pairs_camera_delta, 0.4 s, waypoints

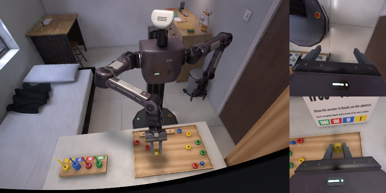R 64 298 828, 7 96 27, -99 9 -6, 31. L 497 27 1440, 1 70 71, 99 -9 8, 110. Base. Camera 1697, -1 -70 -71

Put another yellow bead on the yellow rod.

R: position x=-140 y=-13 z=-34 rotation rx=+0.1 ry=+0.0 rz=+0.2 grip=-31 | L: position x=+0 y=+0 z=+0 | base forward=+0 left=+0 turn_left=+0.0
